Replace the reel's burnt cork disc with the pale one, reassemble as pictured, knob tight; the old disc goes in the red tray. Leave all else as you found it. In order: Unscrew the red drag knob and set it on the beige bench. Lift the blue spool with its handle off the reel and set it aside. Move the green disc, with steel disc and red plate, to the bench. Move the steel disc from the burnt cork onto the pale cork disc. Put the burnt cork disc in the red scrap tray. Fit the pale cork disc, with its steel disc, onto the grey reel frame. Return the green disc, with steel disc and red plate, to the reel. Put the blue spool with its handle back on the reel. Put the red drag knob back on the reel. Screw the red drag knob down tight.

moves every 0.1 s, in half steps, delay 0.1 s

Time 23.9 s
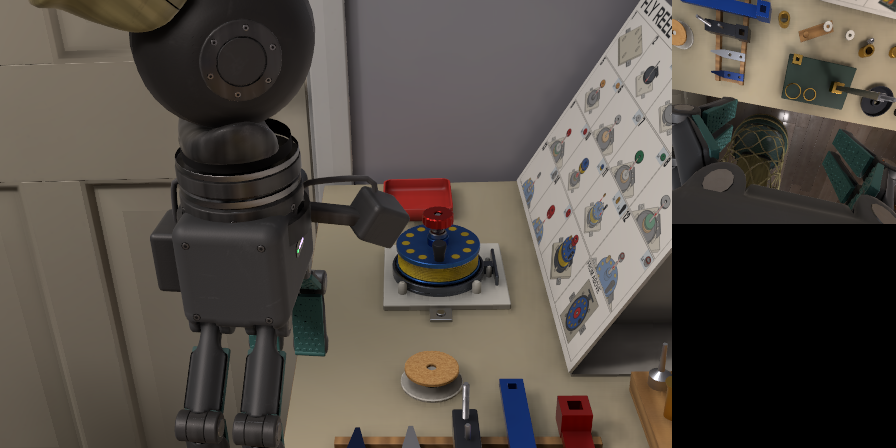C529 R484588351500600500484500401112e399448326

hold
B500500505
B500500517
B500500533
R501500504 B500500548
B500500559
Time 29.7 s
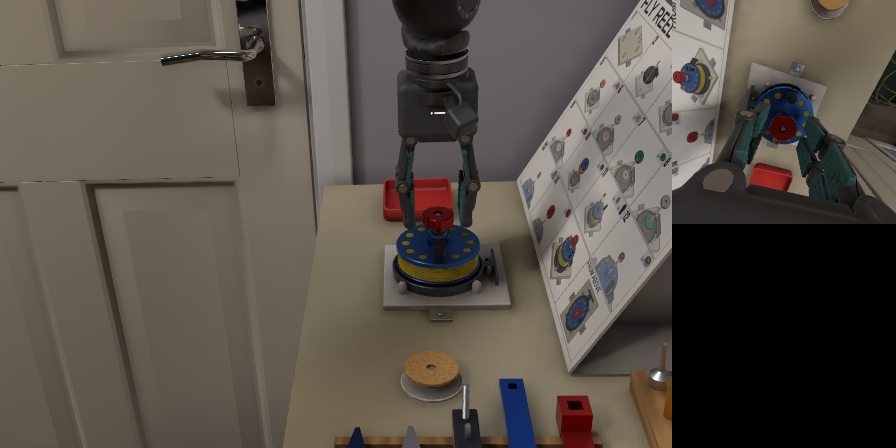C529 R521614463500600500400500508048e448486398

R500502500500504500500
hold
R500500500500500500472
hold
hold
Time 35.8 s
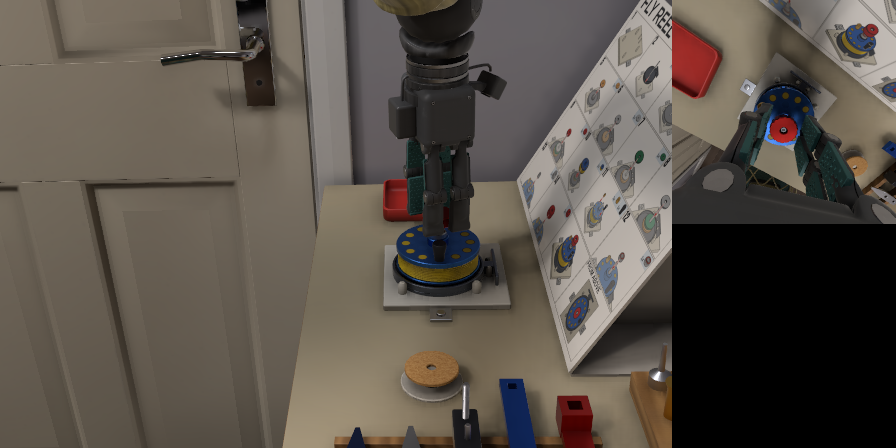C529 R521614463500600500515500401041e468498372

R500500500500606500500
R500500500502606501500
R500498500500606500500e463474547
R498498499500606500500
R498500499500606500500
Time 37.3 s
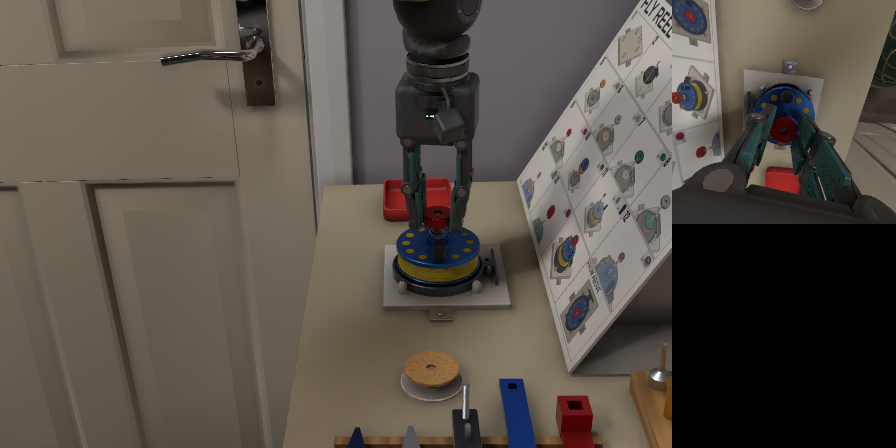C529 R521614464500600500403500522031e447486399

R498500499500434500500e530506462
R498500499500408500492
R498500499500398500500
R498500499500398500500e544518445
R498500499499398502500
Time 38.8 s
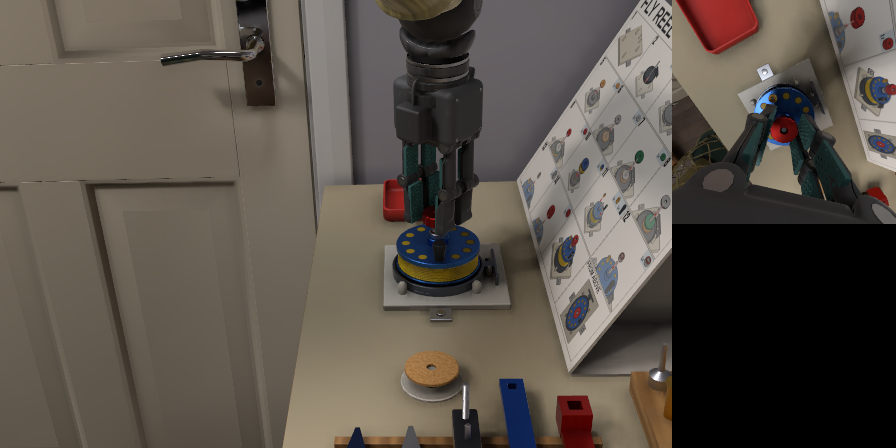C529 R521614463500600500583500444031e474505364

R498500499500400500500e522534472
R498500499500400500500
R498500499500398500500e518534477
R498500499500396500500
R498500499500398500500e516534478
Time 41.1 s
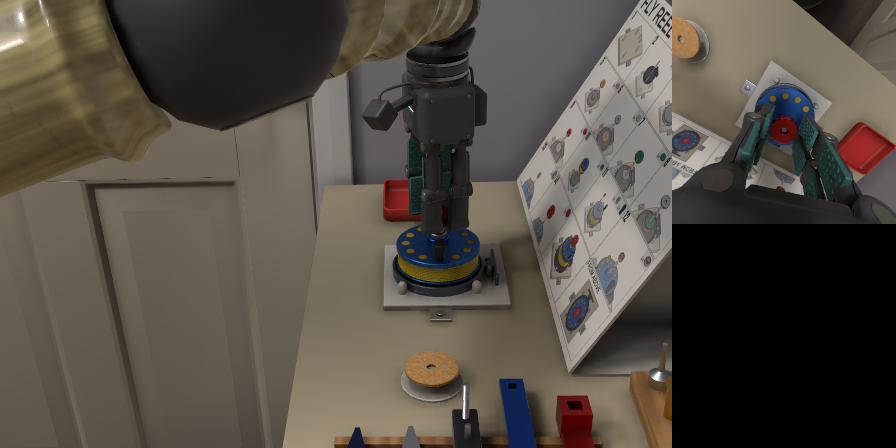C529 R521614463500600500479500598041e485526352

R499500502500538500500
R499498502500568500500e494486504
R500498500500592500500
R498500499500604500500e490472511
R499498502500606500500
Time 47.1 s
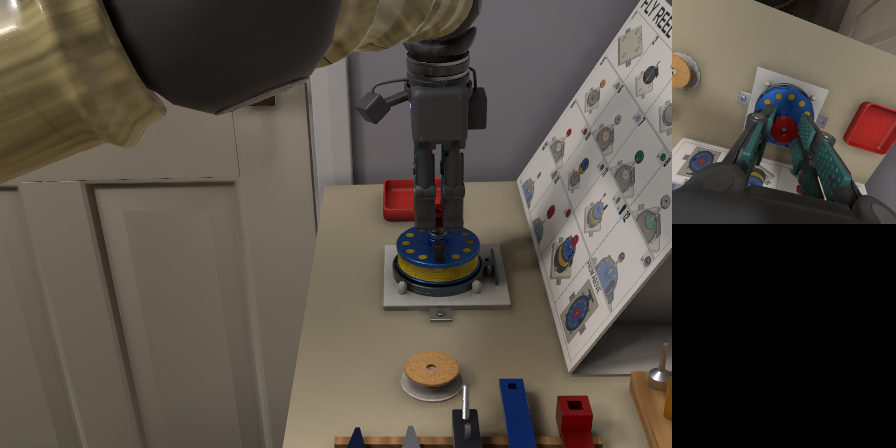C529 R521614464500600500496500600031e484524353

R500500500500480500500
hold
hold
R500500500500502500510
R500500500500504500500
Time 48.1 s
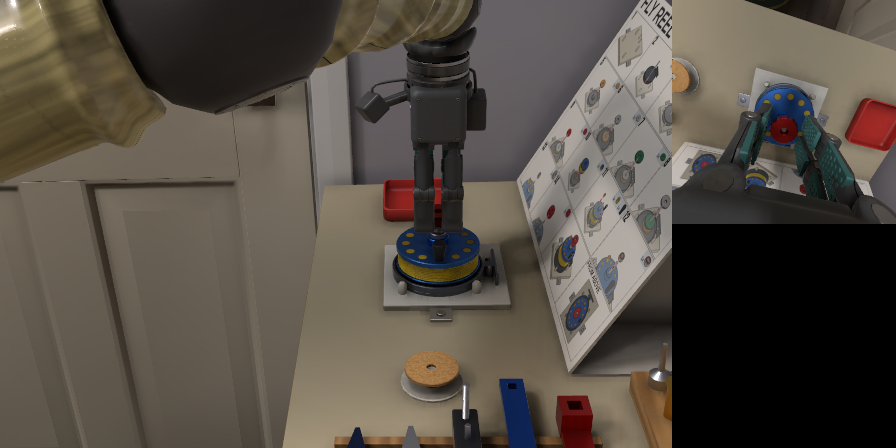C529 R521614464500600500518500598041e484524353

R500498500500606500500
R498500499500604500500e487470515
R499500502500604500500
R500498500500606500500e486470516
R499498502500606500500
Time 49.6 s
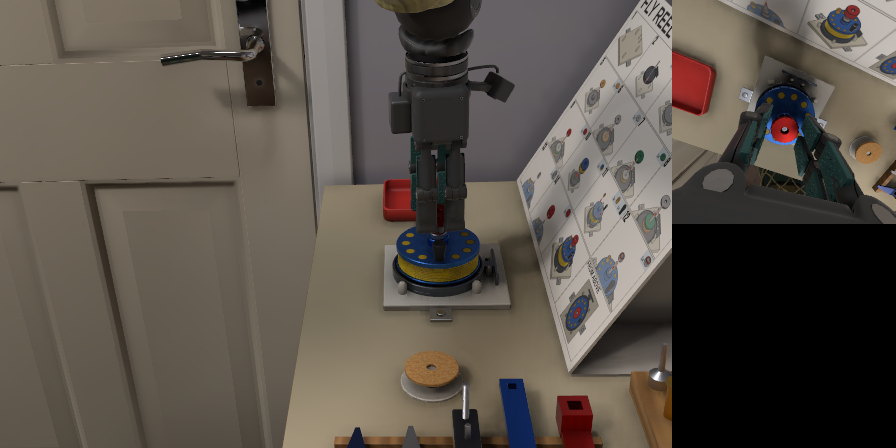C529 R521614464500600500494500400041e468497372

R500498500500606500500
R500500500500604500500
R500500500500604500500e464476545
R499498502500606500500
R500500500500606500500
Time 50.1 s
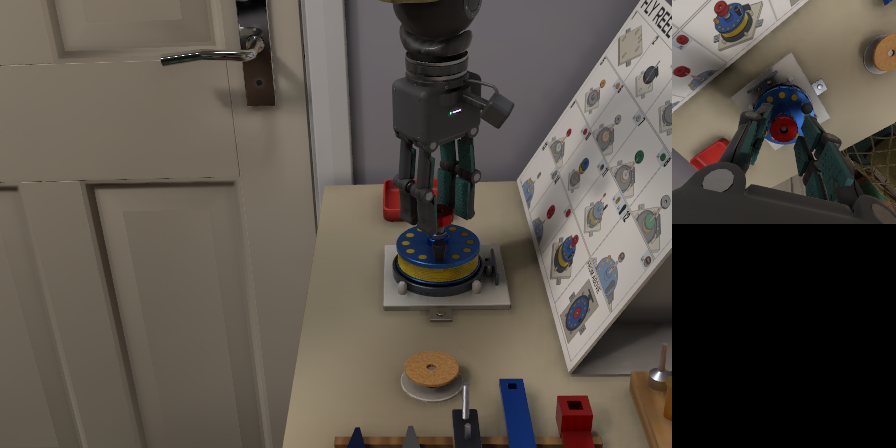C529 R521614464500600500412500452041e458489385

R500500500500600500500e463486549
R498498499500578500500
R500498500500552500500
R500500500500530500500
R499500502500514500485
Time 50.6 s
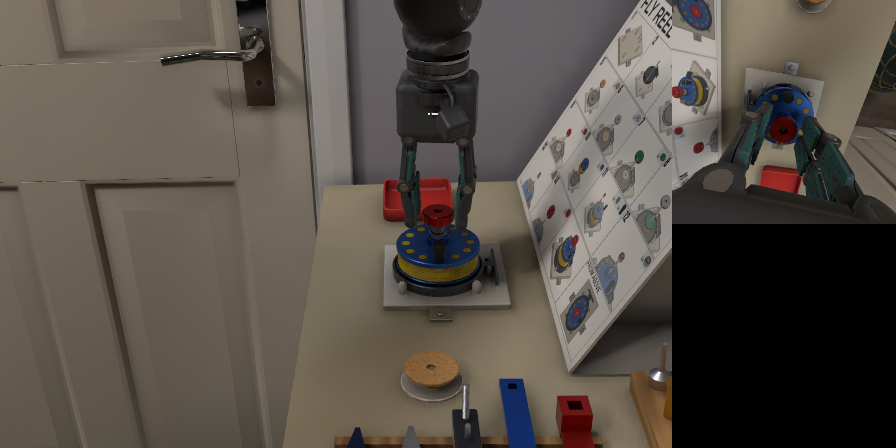C529 R521613464500600500403500523041e448486397

hold
R501500498501496498500
R498500499500480500500
R498500499500462500500
R498500499500434500500e530508462
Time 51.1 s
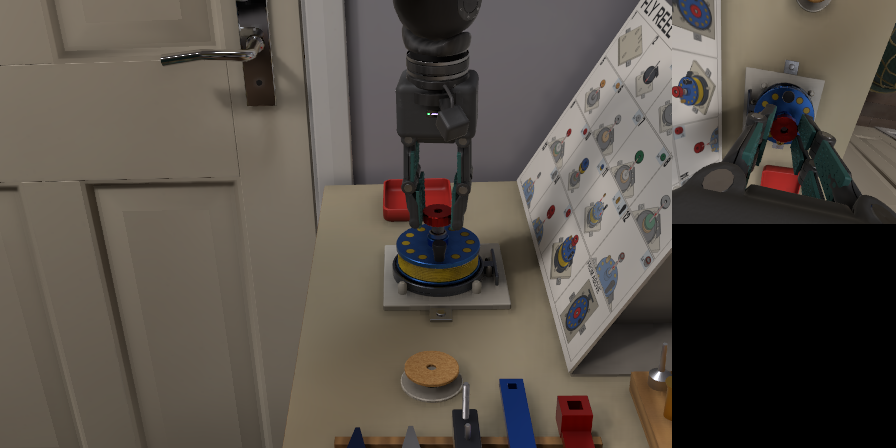C529 R521613464500600500401500516031e449486397

R498500499500410500490
R498500499500400500500
R498500499500396500500e544522445
R500500500500398500500
R500500500502398501500
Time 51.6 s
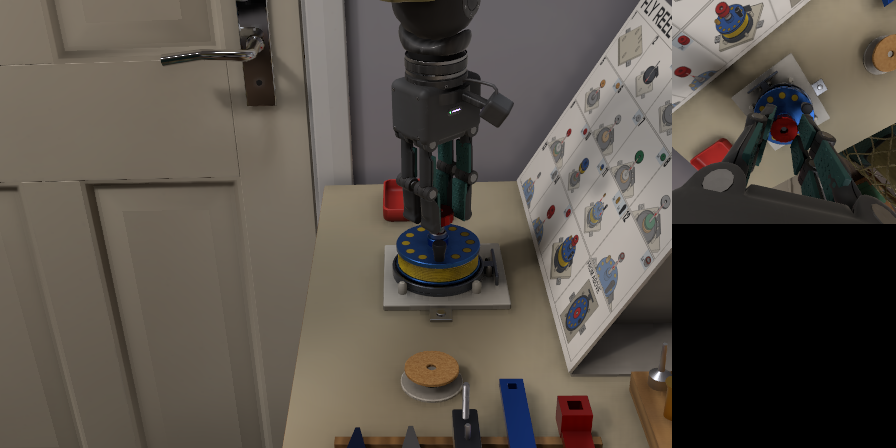C529 R521613464501600500424500435031e458489385

R500500500500398500500e540530450
R500500500500400500500
R500500500499400502500
R500500500499398502500e535536459
R500500500500398500500
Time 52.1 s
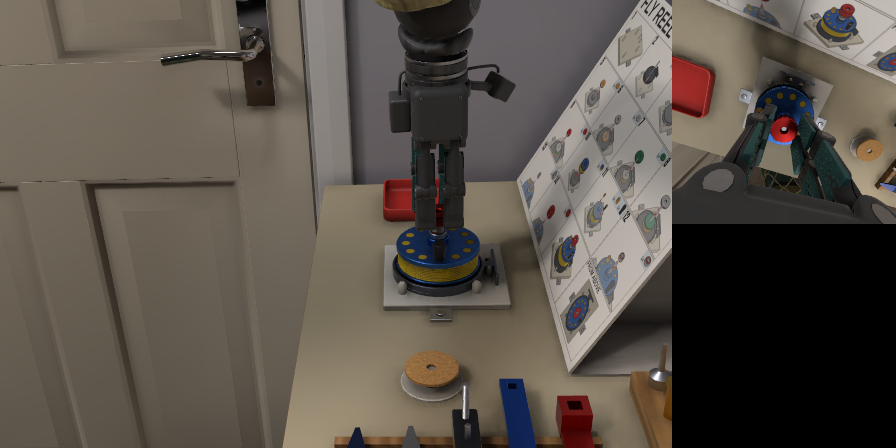C529 R521613463500600500510500401031e467497373

R500500500500398500500e529536463
R499500502500400500500
R499500502500398500500e525538470
R499500502500398500500
R499500502500398500500e523538474
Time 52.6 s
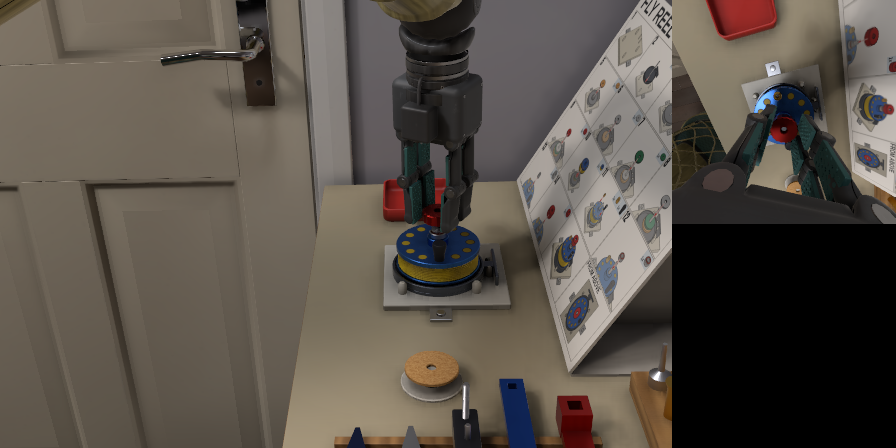C529 R521613463500600500588500452031e475506363

R499500502500398500500
R499500502500398500500e518534479
R499500502500400500500
R499500502500400500500e517536480
R499500502500398500500
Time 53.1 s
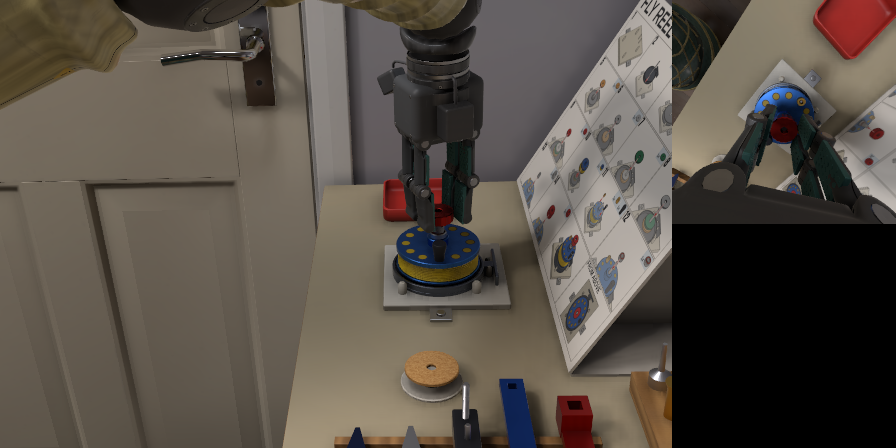C529 R521613463500600500590500544031e480515357

R497500501500398500500
R497500501500398500500e511530485
R497500501500398500500
R498500499500400500500e511530487
R498500499500406500500
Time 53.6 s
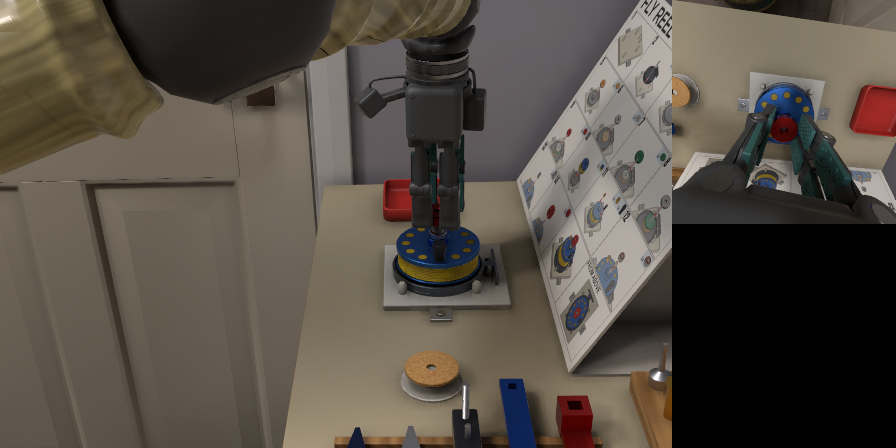C529 R521613464501600500515500599031e483523353

R498500499499440502500
hold
hold
R498500499500500500500
R498500499500500500510
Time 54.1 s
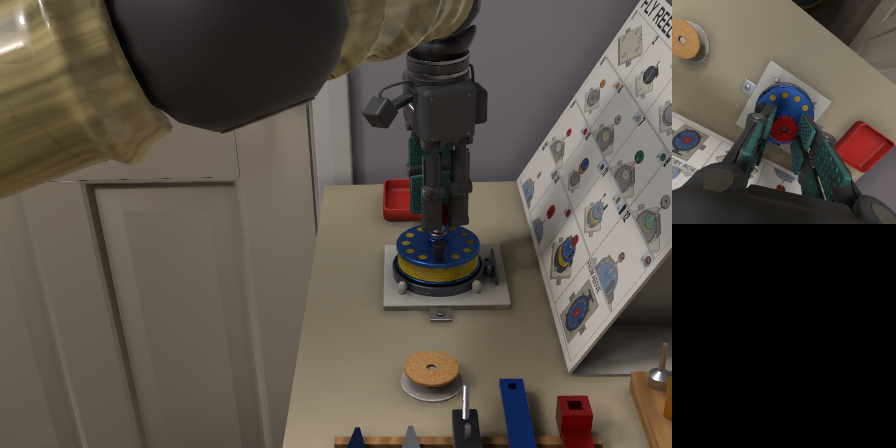C529 R521613464500600500479500598031e485527352

hold
R498500499500506500500
R500500500500520500500e500500500
R499500502500538500500
R500500500500568500500e496486507
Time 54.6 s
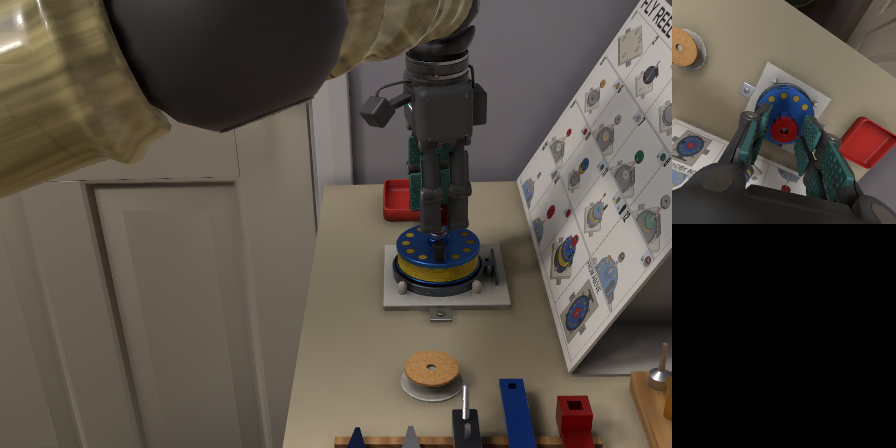C529 R521613463500600500489500599041e485526352

R500498500500594500500
R500498500500602500500e490472511
R497498501500604500500
R499500502502606501500e487468515
R500498500502606501500e488472511
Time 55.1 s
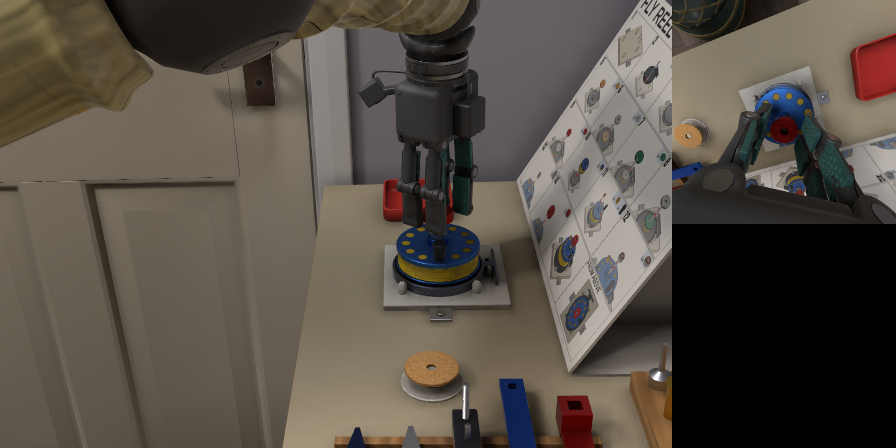C529 R521613464500600500570500571041e482520355

R500500500500606500500
R500498500500608500500e483466520
R497498501500606500500
R500498500500606500500e482466521
R500500500500606500500
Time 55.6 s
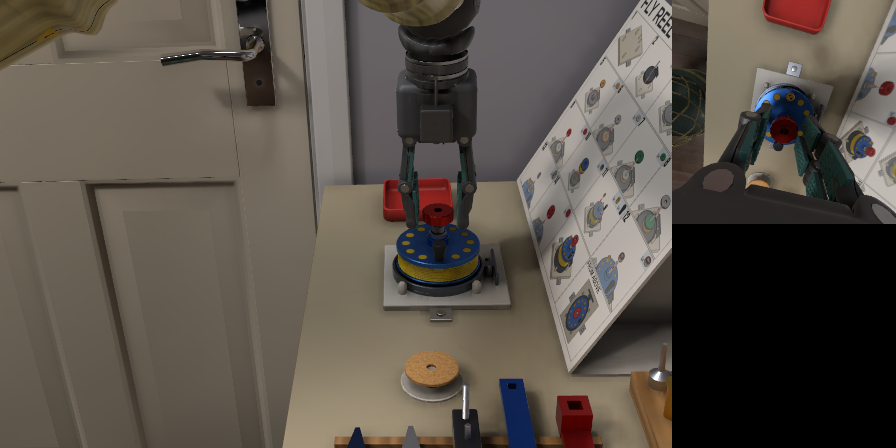C529 R521613463500600500595500468041e477509361

R499500502502604501500
R498498499502606501500e477466526
R498498499499606502500
R500498500499606502500e474468533
R499500502500604500500
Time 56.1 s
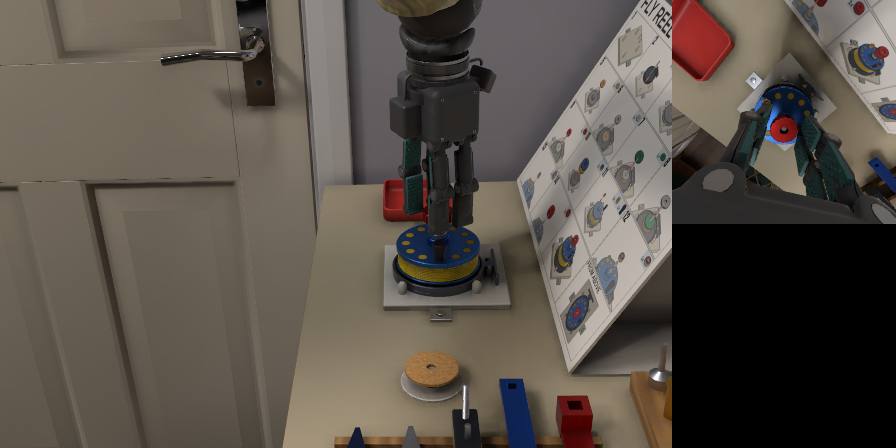C529 R521613463500600500534500406041e472501367

R500498500500606500500e468466538
R498498499500606500500
R500498500500606500500e464470543
R499500502500606500500
R500500500500606500500e463476547
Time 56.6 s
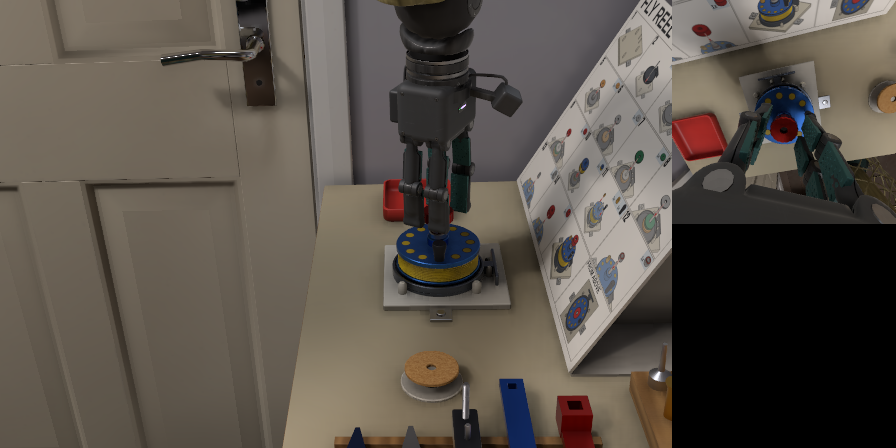C529 R521613463500600500439500421041e463492378

R500498500500606500500
R498500499500604500500e462480550
R500500500500600500500
R500500500500578500500
R500498500500552500500
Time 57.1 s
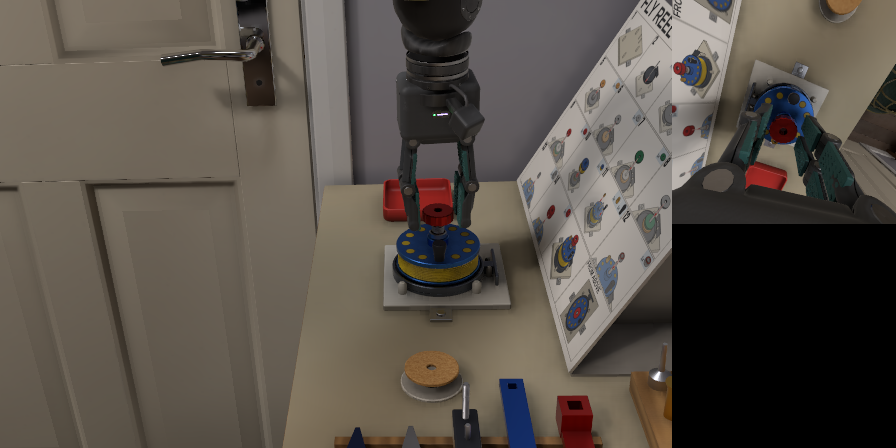C529 R521613463500600500400500505041e452487392

R498498499500530500500
R500500500500514500485e497500503
R500500500
R500500500500496500500
R497500501500480500500
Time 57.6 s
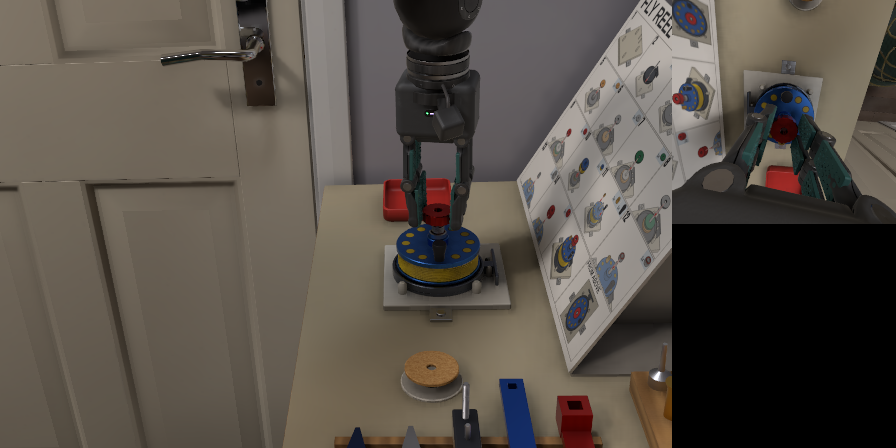C529 R521613463500600500403500525031e449486396

R497500501500462500500
R497500501500434500491e527508465
R498500499500408500500
R498500499500398500500e541518448
R498500499500396500500
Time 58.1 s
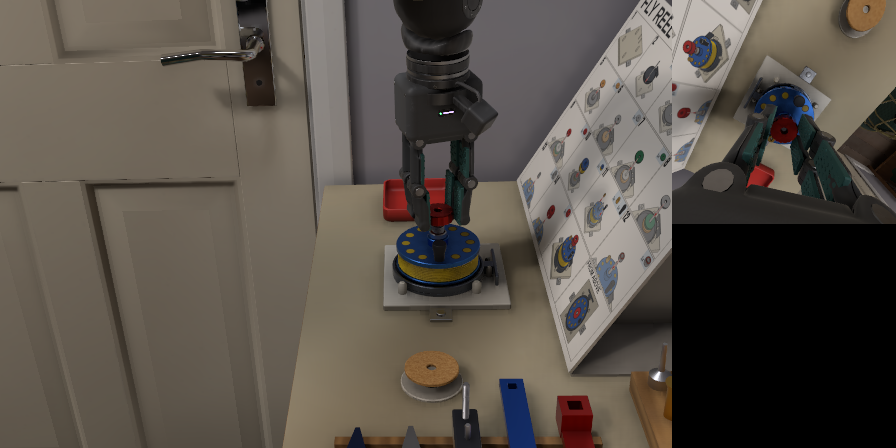C529 R521613463500600500405500469031e454488389

R497500501500398500500e541524448
R497500501500398500500
R497500501500396500500
R499500502500396500500e537534451
R500500500499398502500
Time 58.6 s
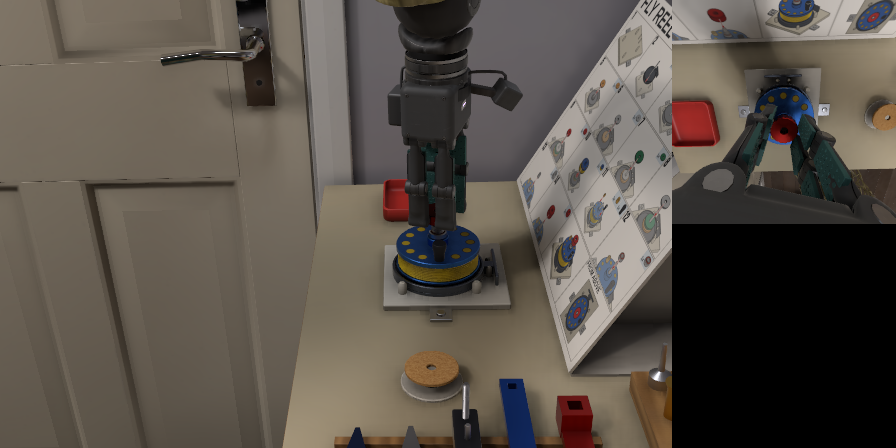C529 R521613463501600500471500404031e464493377

R500500500501396503500
R500500500500398500500e532536462
R499500502500398500500
R500500500500400500500
R499500502500400500500e525536470
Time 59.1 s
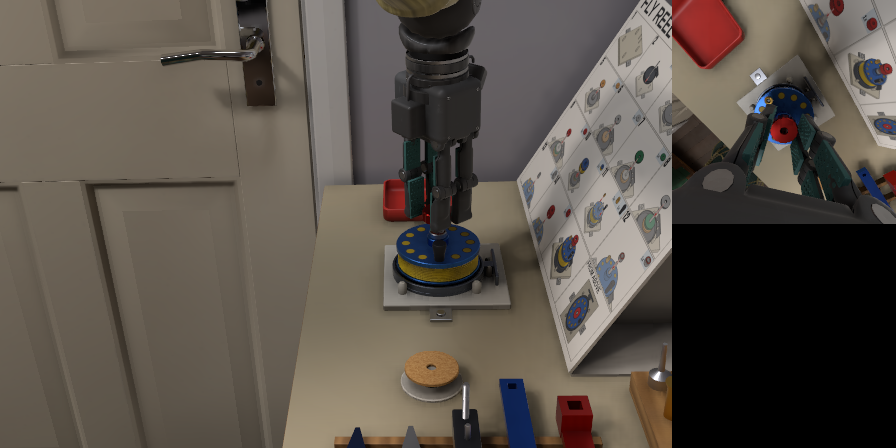C529 R521613463500600500563500422031e473503366

R499500502500398500500
R500500500500396500500e522538473
R500500500500398500500
R500500500500398500500e520536479
R500500500500398500500
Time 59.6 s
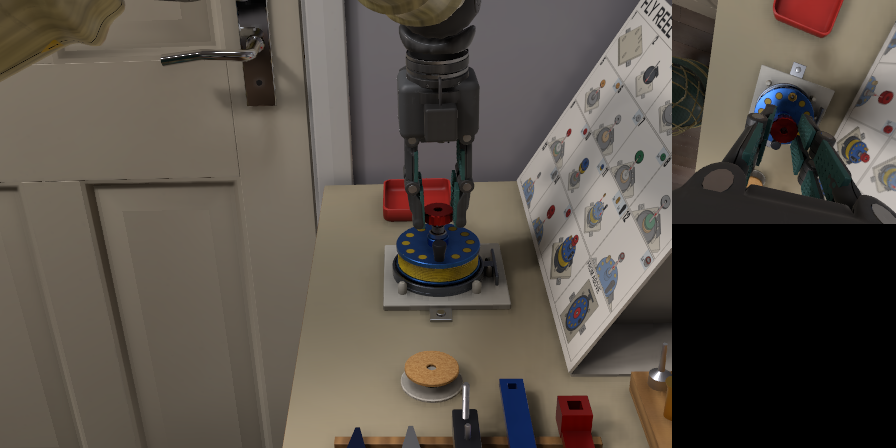C529 R521613463500600500600500508031e478512359

R500500500500400500500e516534482
R499500502500398500500
R500500500500398500500e513532485
R500500500500398500500
R500500500500400500500e510528489
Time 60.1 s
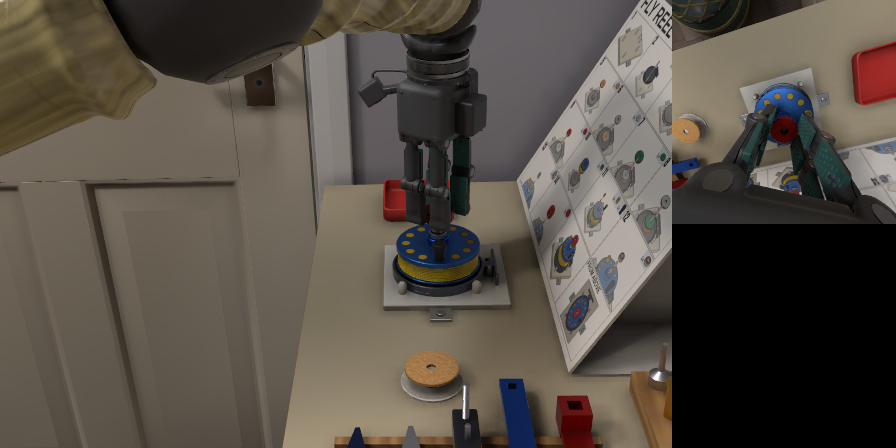C529 R521613463500600500550500586031e483521354

R500500500501400498500e510528489
R500500500500404500500
R500500500498440499500e505516497
hold
R500500500500498500500
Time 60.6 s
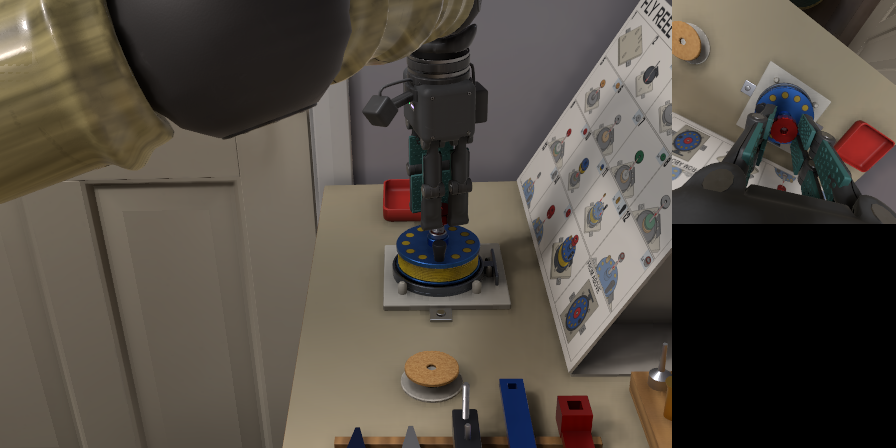C529 R521613463500600500479500598031e485527352

hold
hold
R500496500
R500494500
R500492500
R500492500
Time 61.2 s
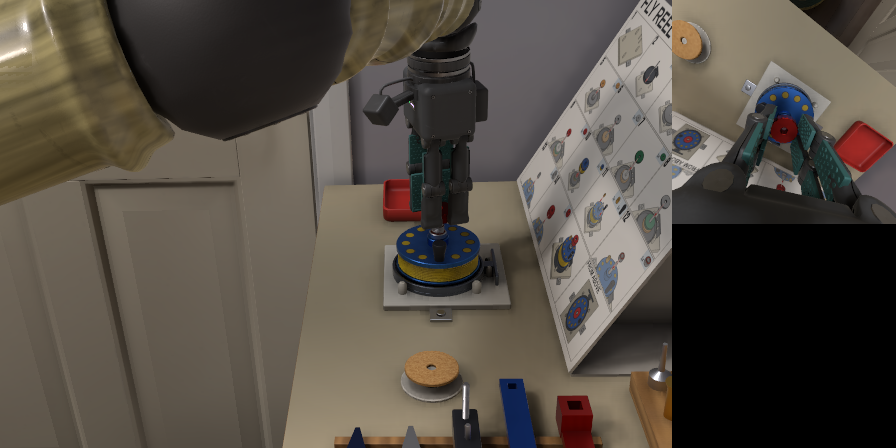C529 R521612463500600500479500598031e485527352

hold
hold
R497500501
hold
hold
hold
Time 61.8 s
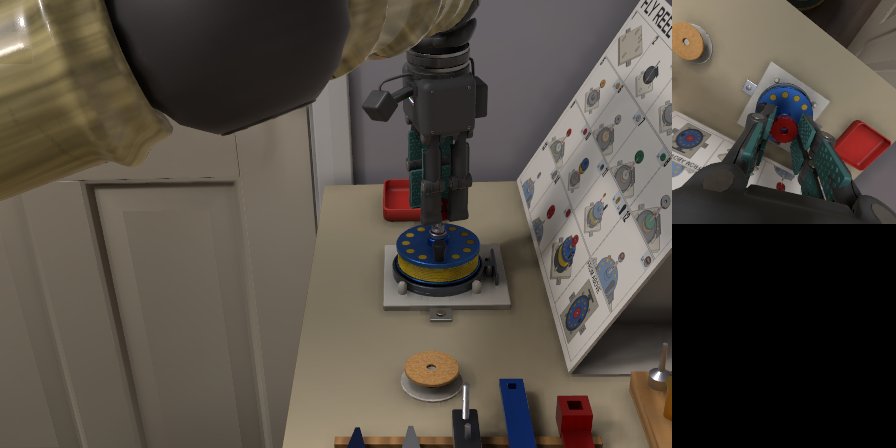C529 R521612464500600500479500598031e485527352

R497488501500504500500
R491478501500510500500
R474480502500518500500
R458492505500524500500e495482496
R449498508500530500500e494482498
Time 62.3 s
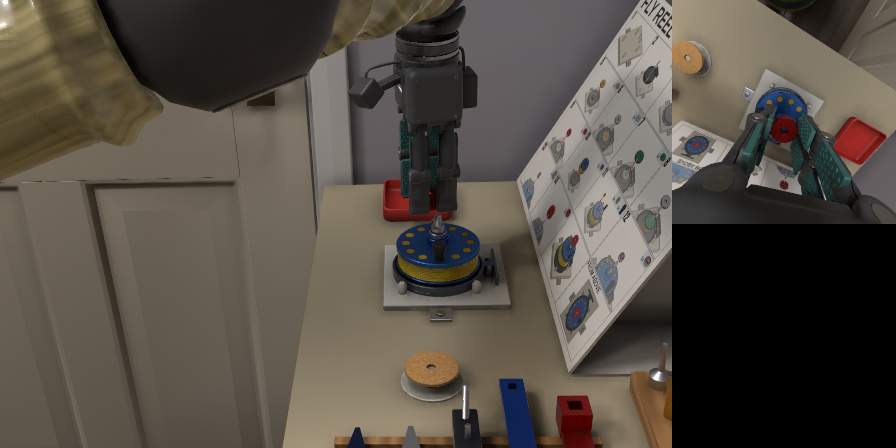C529 R517608464500600500489500599031e484524351

R442500508500534500500e492478499
R441502507500536500500e491476503
R445506507499536502500e492480506
R452516505499536502500e494486506
R460524506500536500500e495490509
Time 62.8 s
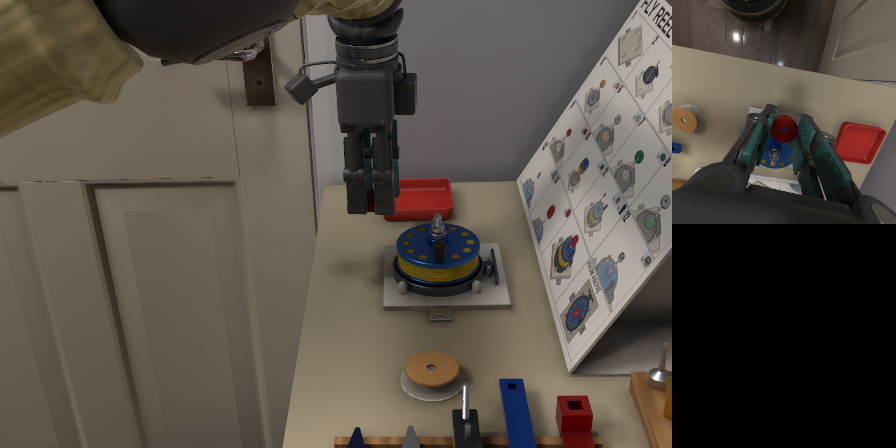C529 R502610466500600500522500598031e482518352

R466534506500536500500
R473544504502536501500
R484558503500536500500
R493564502500534500500e507522517
R497562501500530500500
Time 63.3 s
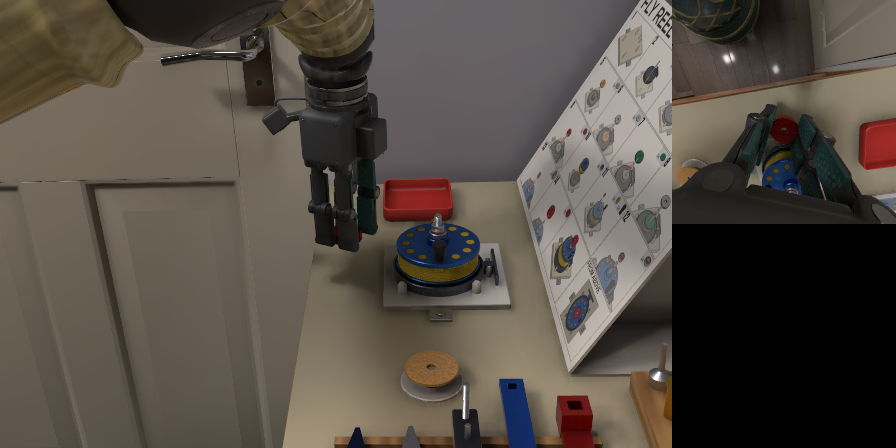C529 R495622467500600500553500585031e481517356

R500554500502524501500
R500536500502514501500
R500520500
hold
R500502500
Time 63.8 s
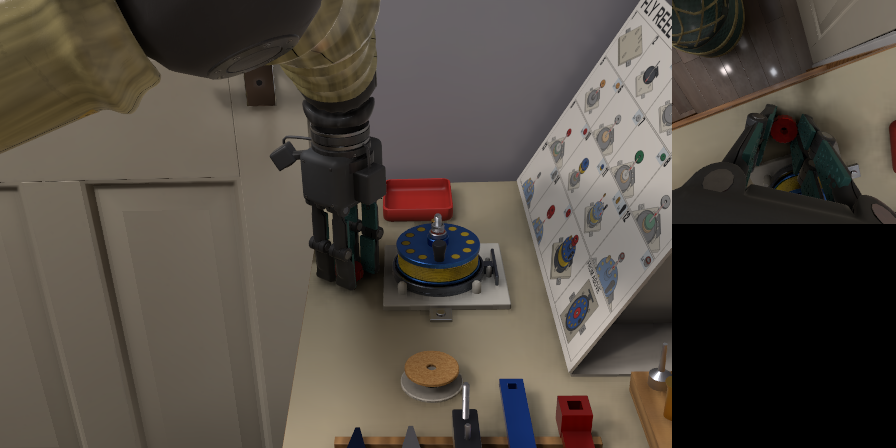C529 R495633467500600500565500576031e482522359

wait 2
R500502500500500500510
R500502500500500500508
hold
R500498500
hold
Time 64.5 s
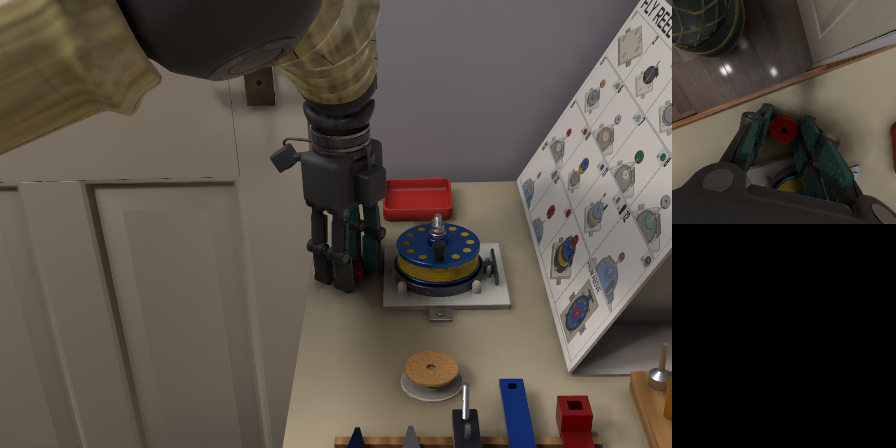C529 R495633467500600500565500576039e482522359

hold
R500490500500504500500
R498470499500508500500e496486494
R498446499500516500500e491472490
R500428500500526500500e486460491
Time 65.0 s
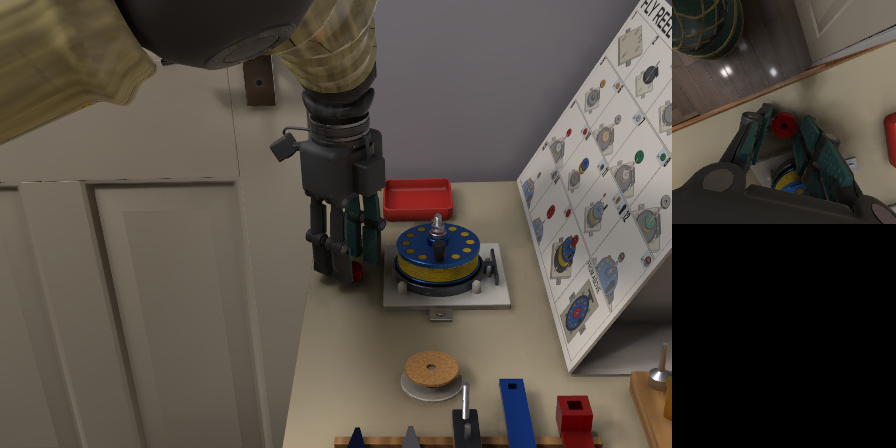C529 R495628467500600500569500573039e482520358

R504424501500532500500e484454492
R513432500500534500500e483458494
R527450496500536500495e489472496
R537468496499536502500
R544482494499536502500
